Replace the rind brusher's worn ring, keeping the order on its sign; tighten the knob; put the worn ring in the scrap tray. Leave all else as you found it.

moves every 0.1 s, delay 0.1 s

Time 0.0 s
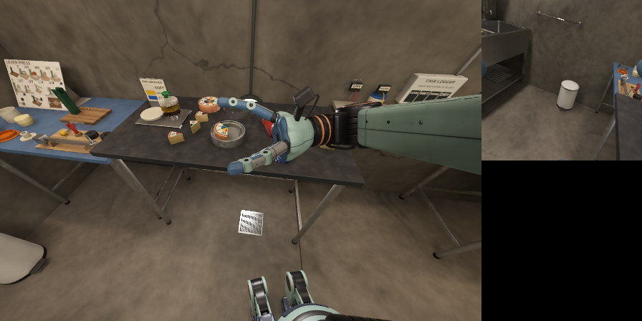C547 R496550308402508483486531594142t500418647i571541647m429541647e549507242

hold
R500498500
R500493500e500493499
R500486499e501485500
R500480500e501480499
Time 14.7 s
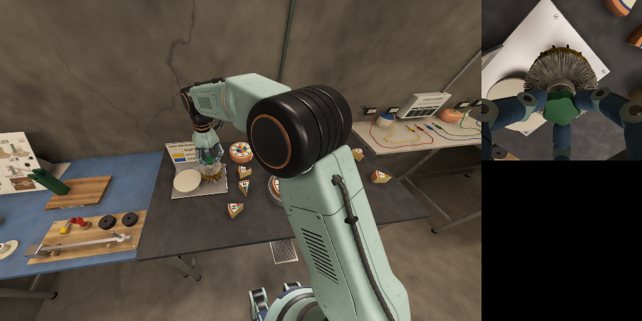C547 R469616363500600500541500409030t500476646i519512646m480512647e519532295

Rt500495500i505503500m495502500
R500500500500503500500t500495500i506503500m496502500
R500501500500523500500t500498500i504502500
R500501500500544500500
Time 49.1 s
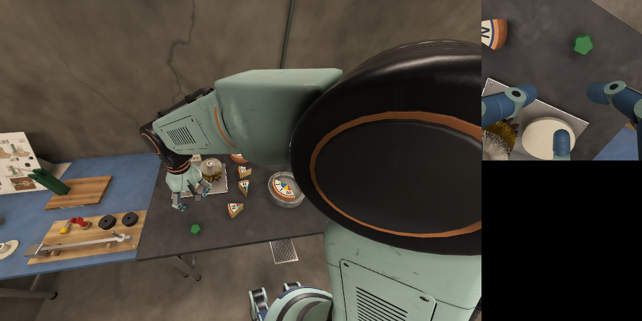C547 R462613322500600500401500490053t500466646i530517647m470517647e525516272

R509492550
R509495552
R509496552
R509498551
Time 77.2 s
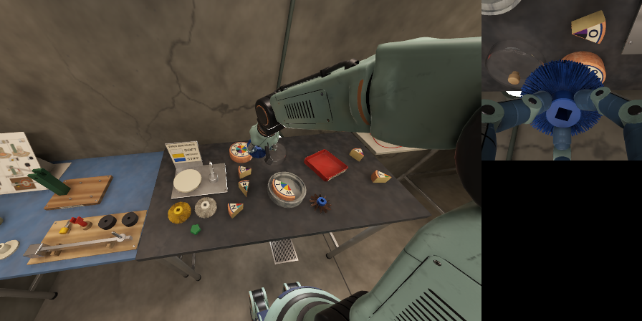C547 R516602366496589545408479534026t500481646i518511646m480512646e546510265

R443502497484488495500
R444502497484488496500
R444502497484488497500
R448507498485489498500
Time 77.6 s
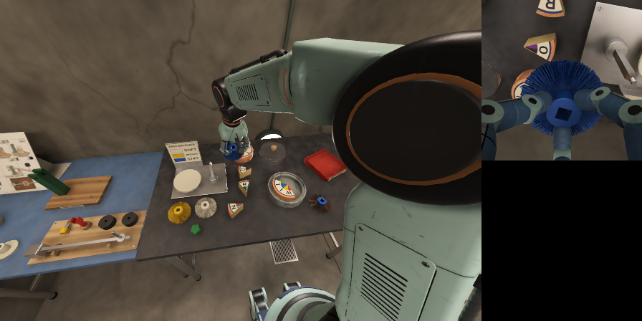C547 R488603364499598519402495520026t500481646i518511646m480512646e531520283

R451513498486489498500
R464518498490492499500
R482520499495496500500
R495514499498499501500
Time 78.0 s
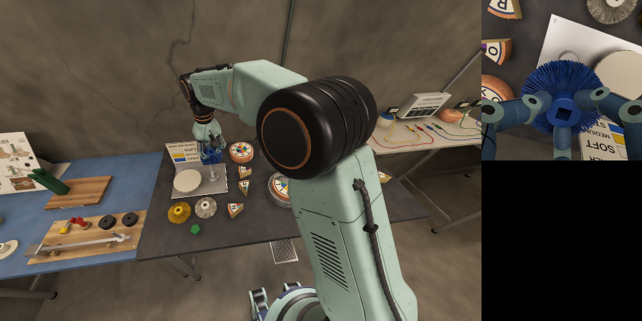C547 R471608363501600502400501507026t500481646i518511646m480512646e521529293

R500507500
hold
hold
R500500500
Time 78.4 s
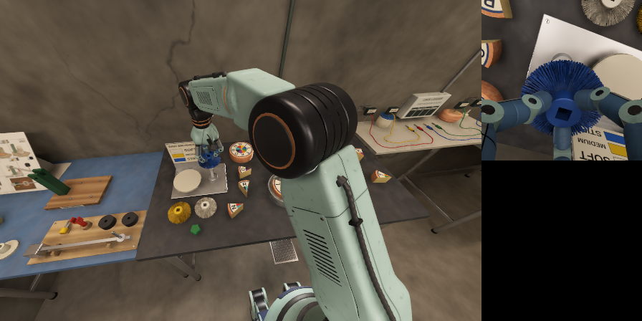C547 R470612363500600500400500506026t500481646i518511646m480512646e519531294

R500504500
R500509500
R500512501
R500513500t500525486i466482476
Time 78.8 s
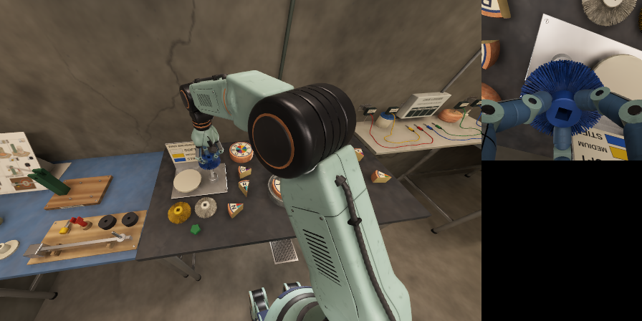C547 R470615363500600500400500506026t500481646i518511646m480512646e519532295

R500512500
R500510500
R500506500
hold
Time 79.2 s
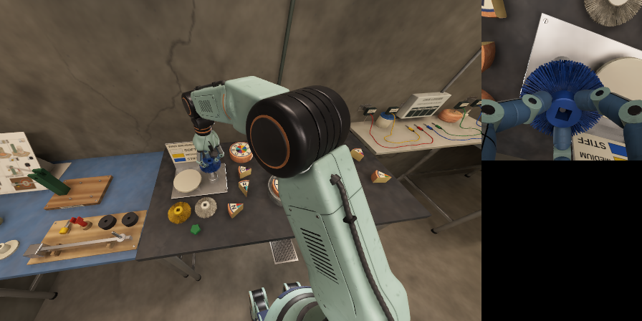C547 R470619363500600500400500506026t500481646i518511646m480512646e518532296

hold
R500508500
R500517500
R500524500
